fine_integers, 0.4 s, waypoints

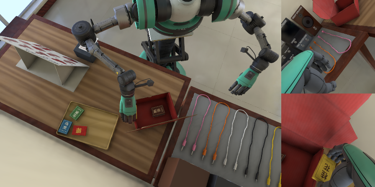R 519 -343 127, -1 -1 -100, 99 -13 -1, 67, tips 15 5 124, 21 87 125, 4 87 125, -12 87 122, -28 90 109. L 480 240 109, 12 -2 -99, -58 81 -9, 35, tips 15 -22 124, 21 -72 125, 4 -72 125, -12 -72 121, -27 -74 109. Base. Camera 720 -365 975, -32 9 -94, 19 98 3
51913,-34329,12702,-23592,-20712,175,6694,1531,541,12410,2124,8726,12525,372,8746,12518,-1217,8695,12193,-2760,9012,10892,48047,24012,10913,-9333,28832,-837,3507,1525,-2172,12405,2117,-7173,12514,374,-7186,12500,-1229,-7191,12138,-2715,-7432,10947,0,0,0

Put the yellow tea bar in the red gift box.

51928,-26517,12480,-21586,-22693,148,5218,1539,2473,12298,2105,7550,12506,377,8175,12476,-1189,8487,12192,-2752,9025,10899,48023,24093,10872,-9249,28864,-781,3479,1587,-2155,12456,2169,-7200,12563,380,-7112,12510,-1228,-7173,12191,-2721,-7445,10948,-5,10,6
